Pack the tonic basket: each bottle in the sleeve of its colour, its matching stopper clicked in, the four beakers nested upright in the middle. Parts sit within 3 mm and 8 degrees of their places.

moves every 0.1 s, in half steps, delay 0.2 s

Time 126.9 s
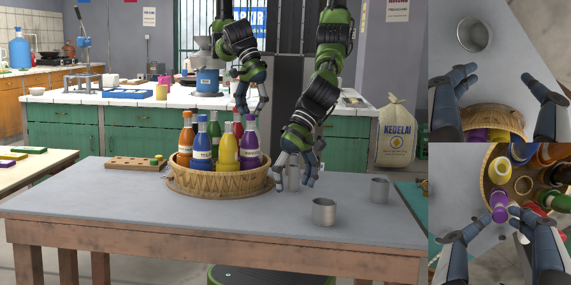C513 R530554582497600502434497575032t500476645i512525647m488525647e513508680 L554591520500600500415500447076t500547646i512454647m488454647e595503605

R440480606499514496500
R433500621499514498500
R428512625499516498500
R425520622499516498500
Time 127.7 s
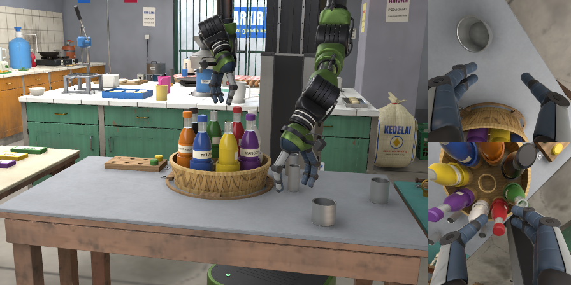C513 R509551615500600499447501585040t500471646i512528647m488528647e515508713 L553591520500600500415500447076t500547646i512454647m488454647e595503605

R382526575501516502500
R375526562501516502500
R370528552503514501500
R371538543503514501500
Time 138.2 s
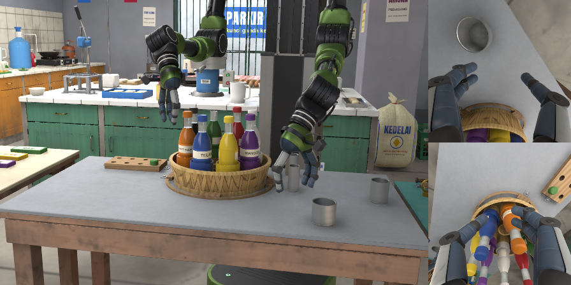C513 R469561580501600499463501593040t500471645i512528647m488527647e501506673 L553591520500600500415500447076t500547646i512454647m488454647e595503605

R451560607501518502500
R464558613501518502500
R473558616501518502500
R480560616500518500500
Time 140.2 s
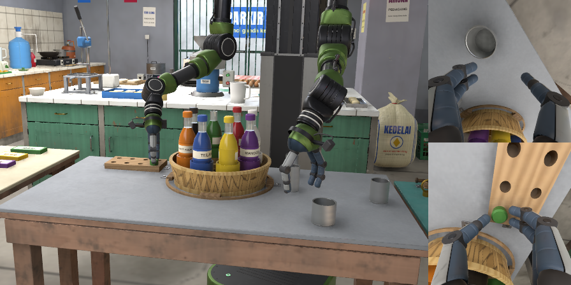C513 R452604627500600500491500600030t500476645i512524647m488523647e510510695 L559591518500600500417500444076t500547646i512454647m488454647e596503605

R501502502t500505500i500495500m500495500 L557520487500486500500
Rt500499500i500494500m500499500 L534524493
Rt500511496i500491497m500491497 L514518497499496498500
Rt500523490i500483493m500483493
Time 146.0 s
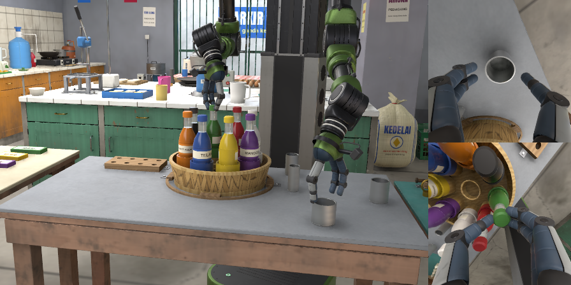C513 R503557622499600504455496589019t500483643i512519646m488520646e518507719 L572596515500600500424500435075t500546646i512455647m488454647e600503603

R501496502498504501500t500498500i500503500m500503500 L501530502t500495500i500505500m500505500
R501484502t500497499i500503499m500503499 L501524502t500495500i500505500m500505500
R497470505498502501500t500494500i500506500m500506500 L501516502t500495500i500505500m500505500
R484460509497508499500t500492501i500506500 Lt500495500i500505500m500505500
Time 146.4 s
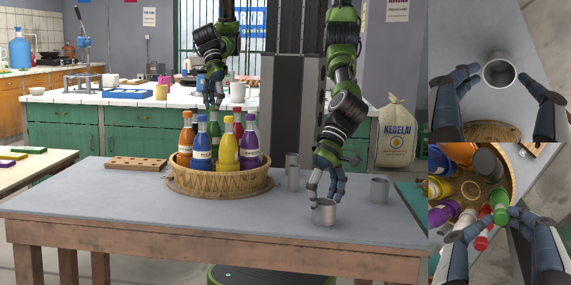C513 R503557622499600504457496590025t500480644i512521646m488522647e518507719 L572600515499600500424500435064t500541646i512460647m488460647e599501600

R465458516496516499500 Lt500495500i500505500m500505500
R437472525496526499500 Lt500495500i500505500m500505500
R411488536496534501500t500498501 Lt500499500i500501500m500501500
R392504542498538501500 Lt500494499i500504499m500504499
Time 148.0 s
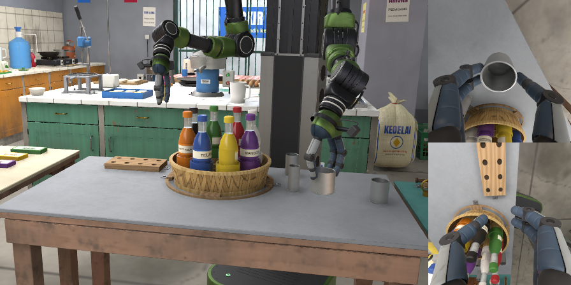C513 R458554639500600499514501599039t500471645i512527646m488528647e528508709 L570579517499600499419499441052t500534645i512465647m488465647e601505610

L447398570502524499500
L437416584502528499500
L430430593502530499500
L424444601502530499500
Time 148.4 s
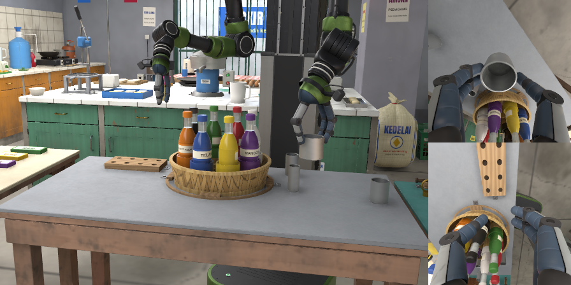C513 R458554639500600500514500599039t500471645i512527646m488528647e528508709 L563560527499600499412499452052t500534645i512465647m488465647e601507618

L421454604503530501500
L419458607501530502500
L419460605501530502500
L419460607501530502500
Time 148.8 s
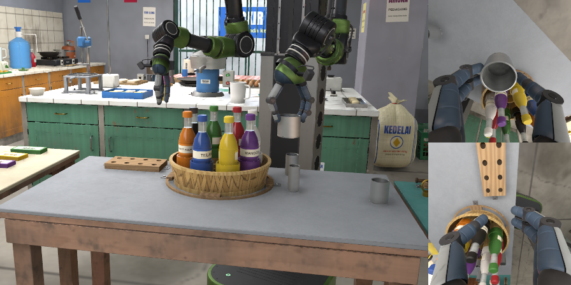C513 R458554639500600500514500599039t500471645i512527646m488528647e528508709 L550551543500600499405500468052t500534645i512465647m488465647e601509626

L421460606503530501500
L421460606503530501500
L421460604502530499500
L421460604500530500500
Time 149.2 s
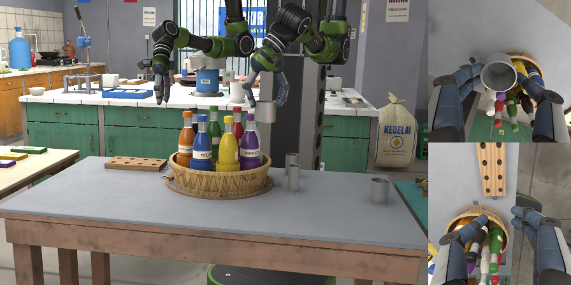C513 R458554639500600500514500599039t500471645i512527646m488528647e528508709 L535543563500600499401499487052t500534645i512465647m488465647e602510633

L419466607503530501500
L419484607503530501500
L423510604503530501500
L432548592501528502500
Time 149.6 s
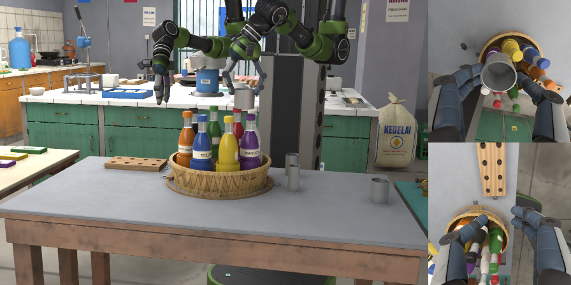C513 R458554639500600500514500599039t500471645i512527646m488528647e528508709 L523538578500600499400500502052t500534645i512465647m488465647e601510634

L443580576501526502500
L459608556501522502500
L473622540501518502500
L485632526501516502500
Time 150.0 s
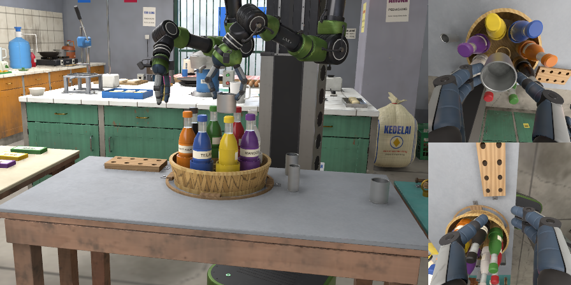C513 R458554639500600500514500599039t500471645i512527646m488528647e528508709 L511546593500600500402500518052t500534645i512465647m488465647e600510635

L490634516501514502500
L496632508
L499622504501506502500
L503598501
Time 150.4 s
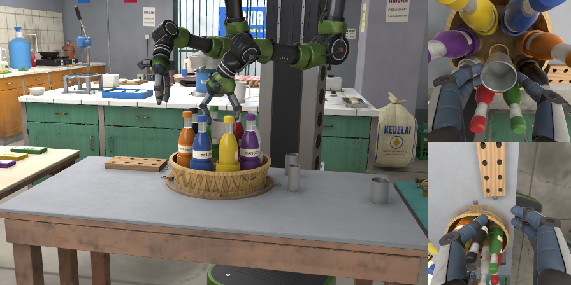C513 R458554639500600500514500599039t500471645i512527646m488528647e528508709 L508568597500600500404500527052t500534645i512465647m488465647e600510635

L502570499
L502540499
L503518501
hold
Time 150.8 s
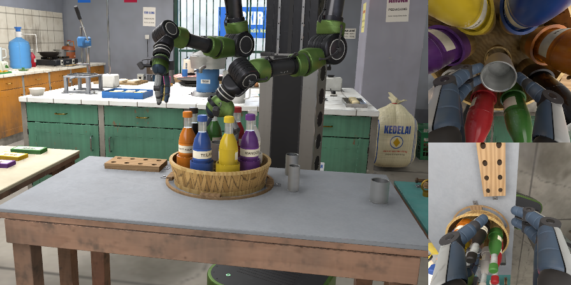C513 R457554639500600500514500599039t500471645i512527646m488528647e528508709 L508584597499600500404499529052t500534645i512465647m488465647e598509634

hold
hold
hold
hold
hold
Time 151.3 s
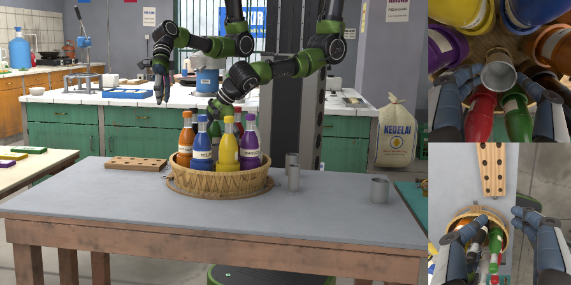C513 R458554639500600500514500599039t500471645i512527646m488528647e528508709 L508586598499600500404499529052t500534645i512465647m488465647e598509634

R503500501
L502500499
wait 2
L503498501
hold
R503498501
L503502501501500497500
L501508497503500497500
L501518497503500497500
L501530497
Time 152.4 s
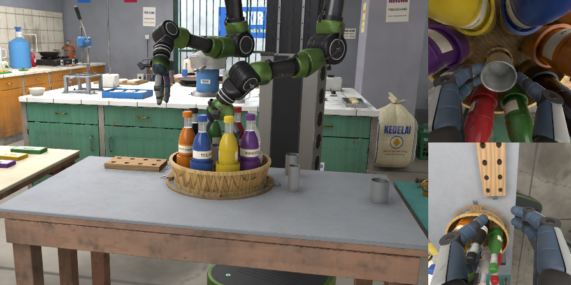C513 R458554639500600500514500599039t500471645i512527646m488528647e528508709 L508586597500600501404500529052t500534645i512465647m488465647e598509634

L502540499
L502550499
L503550501
L503540501
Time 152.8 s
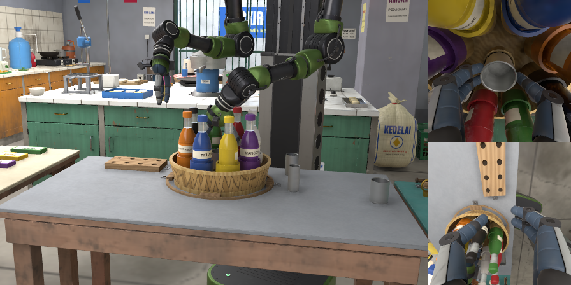C513 R458554639500600500514500599039t500471645i512527646m488528647e528508709 L508592597501600502404500529052t500534645i512465647m488465647e596509633

L503524501
hold
hold
hold
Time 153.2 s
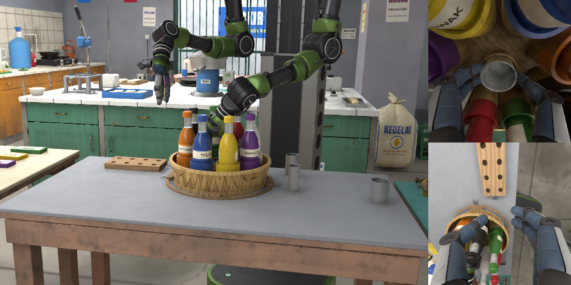C513 R458554639500600500514500599039t500471645i512527646m488528647e528508709 L508598597501600502404500529052t500534645i512465647m488465647e593509631

L501500502500498500500t500490499i500509499m500509499
Lt500497500i500503500m500503500
L501500502500496500500t500501500i500499500m500499500
L503496501500496500500t500502500i500498500m500498500
L503482501t500503500i500497500m500497500
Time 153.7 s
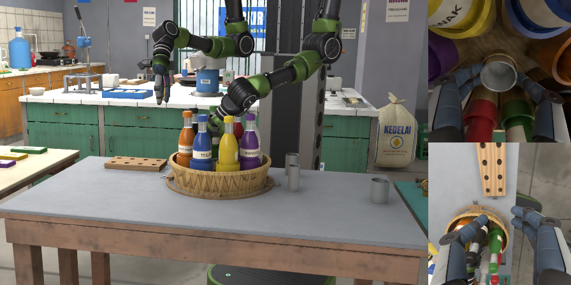C513 R458554639500600500514500599039t500471645i512527646m488528647e528508709 L508598597501600502404500528053t500535645i512465647m488465647e593509631

L502462499t500504500i500496500m500496500
L500430500498500501500t500509500i500492500m500492500
L503402501t500507500i500494500m500494500
L503380503498498501500
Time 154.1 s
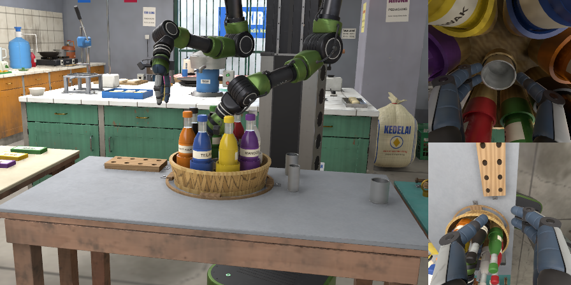C513 R458554639500600500514500599039t500471645i512527646m488528647e528508709 L508596597501600502404500526059t500538645i512462647m488462647e594509632

L504368501498496501500t500502500
L510364499498490501500
L517364494498486501500
L534370489499480498500
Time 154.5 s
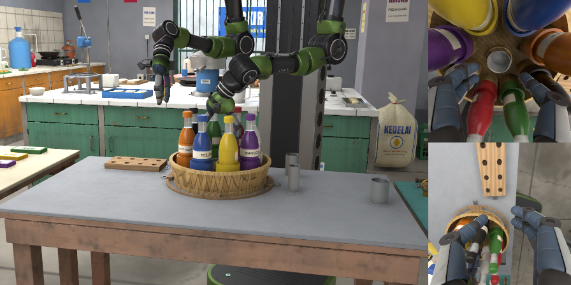C513 R458554639500600500514500599039t500471645i512527646m488528647e528508709 L508578597500600501403500526071t500544645i512457647m488456647e599510635

L553378482499476498500
L577400472499472498500
L600426465500468500500
L616460457500466500500
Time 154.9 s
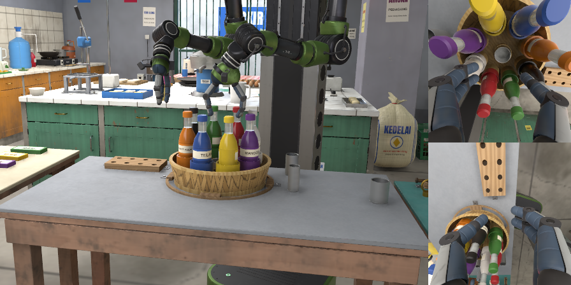C513 R458554639500600500514500599039t500471645i512527646m488528647e528508709 L513556595500600500401500516071t500545645i512457647m488456647e604510637

L626490454500464500500
L628516453501464497500
L628530453499464498500
L628538453499464498500
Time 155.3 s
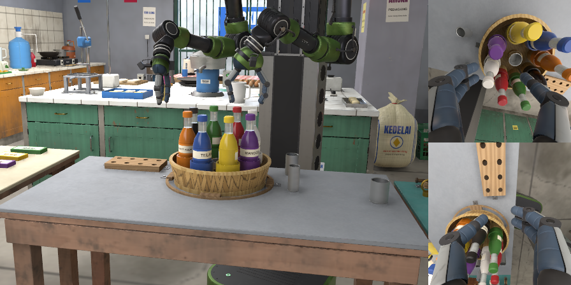C513 R458554639500600500514500599039t500471645i512527646m488528647e528508709 L531546588499600500400499497071t500545645i512457647m488456647e612510644

L628540453499464498500
L628540453499464498500
L626540454499462498500
L626540454499462498500
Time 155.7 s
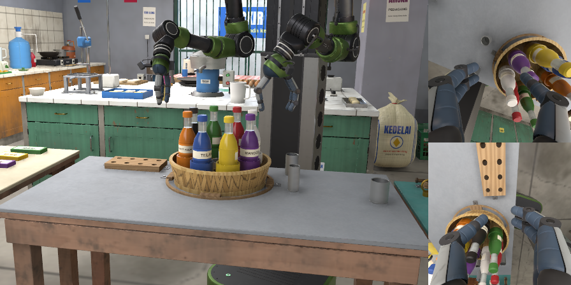C513 R458554639500600500514500599039t500471645i512527646m488528647e528508709 L552552580499600501403500476071t500545645i512457647m488456647e617508655

L627542456499464498500
L628540453497464499500
L628542453497464497500
L628542453499464496500
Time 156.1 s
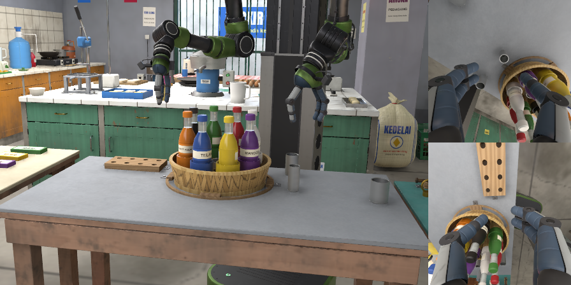C513 R458554639500600500514500599039t500471645i512527646m488528647e528508709 L573558573499600501410500456071t500545645i512457647m488456647e613507663

L626544454499464498500
L624550455499462498500
L622558455499462498500
L615570458499464498500
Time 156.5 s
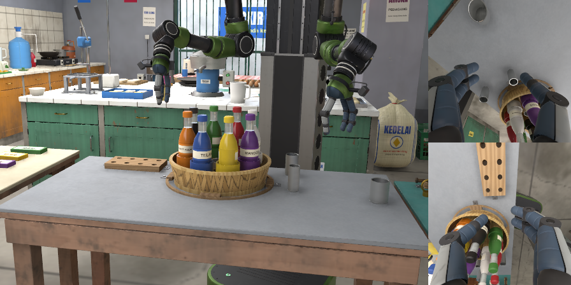C513 R458554639500600500514500599039t500471645i512527646m488528647e528508709 L594565565499600501421500438071t500545645i512457647m488456647e605507662

L604582463499466498500
L585596470499470498500
L564602477499474496500
L540592487499482498500
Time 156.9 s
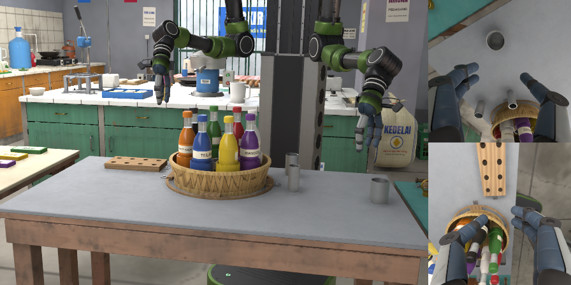C513 R458554639500600500514500599039t500471645i512527646m488528647e528508709 L613576558499600501436500423071t500545645i512457647m488456647e602509653

L522570495
L510542499499494498500
hold
hold
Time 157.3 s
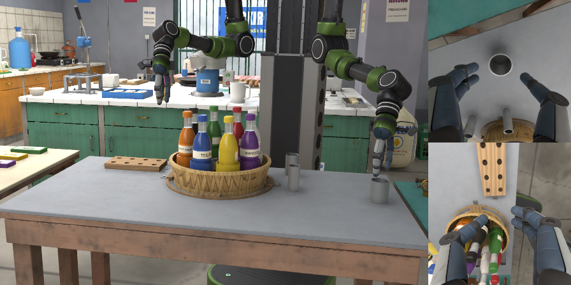C513 R458554639500600500514500599039t500471645i512527646m488528647e528508709 L621591554499600501446500416071t500545645i512457647m488456647e603510646

hold
hold
hold
L500512500498500501500t500496500i500504500m500504500
R501500502500502500500 L499526498t500495500i500505500
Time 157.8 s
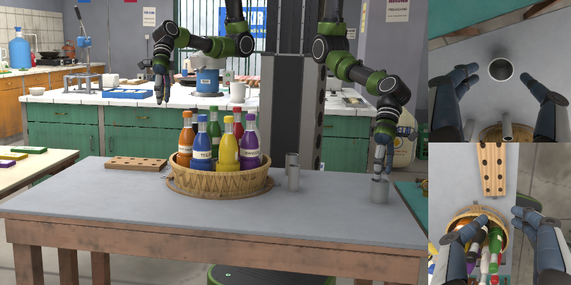C513 R458554639500600500514500599039t500471645i512527646m488528647e528508709 L622593554500600501447501415071t500545645i512457647m488456647e604510646

L499532498t500495500m500505500
L501528497t500495500i500505500m500505500
L502518499t500495500i500505500m500505500
Lt500495500i500505500m500505500
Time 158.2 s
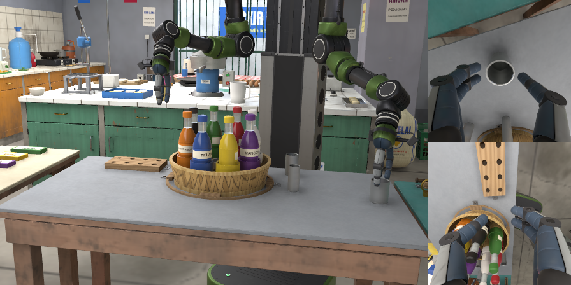C513 R458554639500600500515500599039t500471645i512527646m488528647e528508709 L622598554500600500447500415063t500540645i512461647m488460647e604510645

Lt500495500i500505500m500505500
Lt500495500i500505500m500505500
L499498503t500495500i500505500m500505500
Lt500495500i500505500m500506500
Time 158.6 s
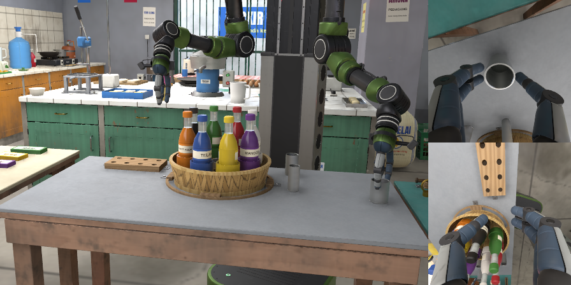C513 R458554639500600500515500599039t500471645i512527646m488528647e528508709 L622599554500600500447500415052t500535646i512466647m488466647e604510644

Lt500498500i500505500m500506500
Lt500498499i500502499m500502499
Lt500492498i500505498m500505498
L501496502t500486497i500508498m500508498
L501482502500502500500t500485497i500510498m500510498
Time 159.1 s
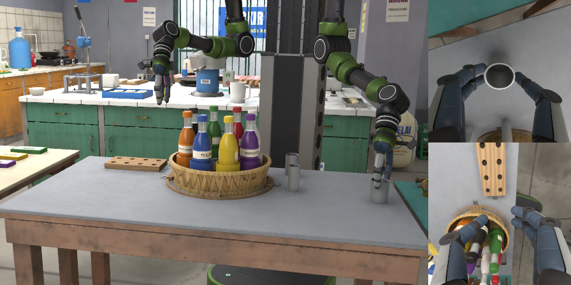C513 R458554639500600500515500599039t500471645i512527646m488528647e528508709 L622599554500600500447500415046t500533646i512470647m488470647e604510644

L499464503500504500500
L497432503500506500500i500511498m500511498
L493406504500510500500
L484384508500514500500
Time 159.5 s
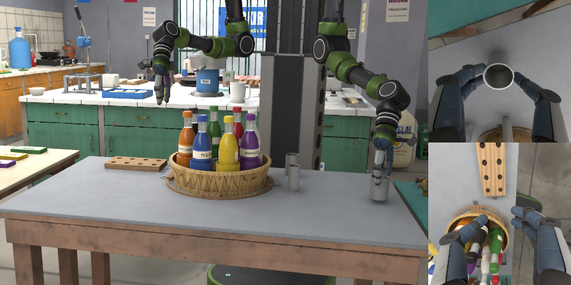C513 R458554639500600500515500599039t500471645i512527646m488528647e528508709 L622596554500600500446500416044t500530645i512470646m488469647e604510645

L473376513500518500500
L459374518500520500500
L446380522500524500500
L430390530501526502500
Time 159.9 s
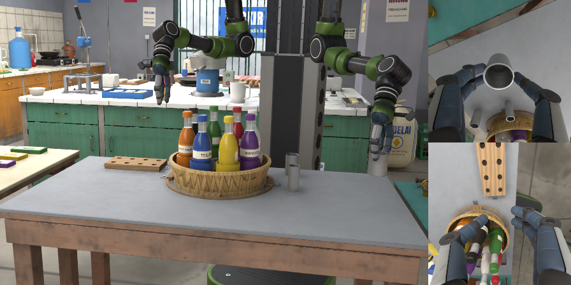C513 R458554639500600500515500599039t500471645i512527646m488528647e528508709 L618577555500600499439500421043t500530645i512470646m488469647e603509650

L416402534501530502500
L403418538501532502500
L392434544501534502500
L385448547501534502500
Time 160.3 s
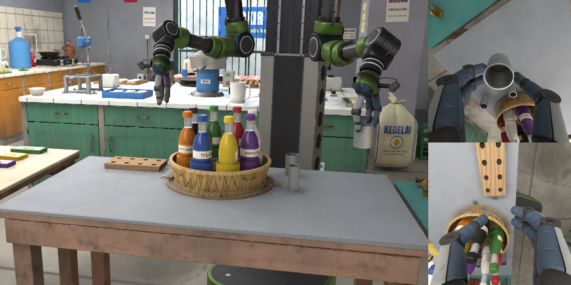C513 R458554639500600500515500599039t500471645i512527646m488528647e528508709 L606559560500600499428500431043t500530645i512470646m488469647e602508656

L380458550501534502500
L377462549501534502500
L377466549501534502500
L377466549501534502500
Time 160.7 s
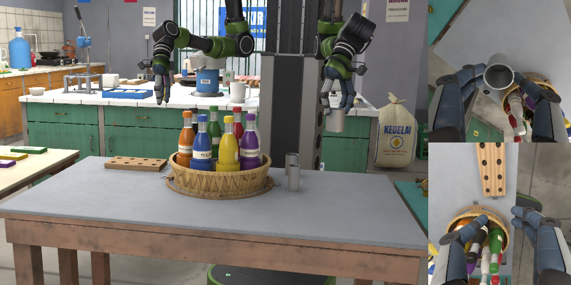C513 R458554639500600500515500599039t500471645i512527646m488528647e528508709 L587550567500600499415500447043t500530645i512470646m488469647e607507662

L377466549501534502500
L377466549501536502500
L375466550503536501500
L375466550503534501500
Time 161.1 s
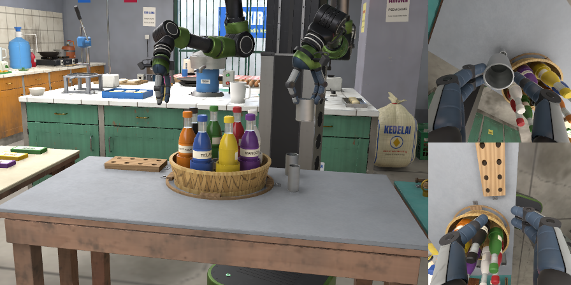C513 R458554639500600500515500599039t500471645i512527646m488528647e528508709 L564543576501600499406500467043t500530645i512470646m488469647e615507659

L375466548501534504500
L375466550501534504500
L375470550501534502500
L373482550501534502500
